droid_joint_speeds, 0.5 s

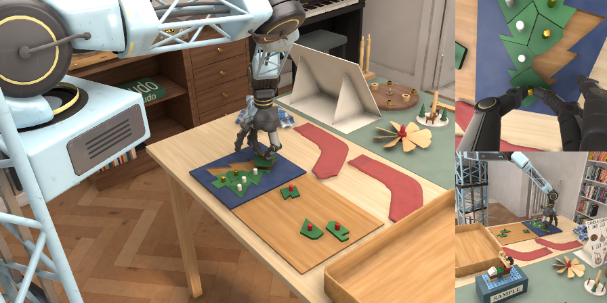R joints 18 94 47 66 -71 50 -38, 814 97 57, -4 3 -100, 19 98 2, 7, tips 0 -17 175, 30 94 176, 0 13 178, -30 94 176. Torso joints 852. Camera -253 -632 861, 66 55 -52, 59 -80 -9

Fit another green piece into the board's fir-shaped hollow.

[-0.05, 0.04, 0.01, -0.12, 0.06, 0.10, -0.07, 1.00, 0.000, 0.000, 0.000, 0.000, 0.000, 0.000, 0.000, 0.000, 0.000, 0.000, 0.000, 0.000, 0.000]
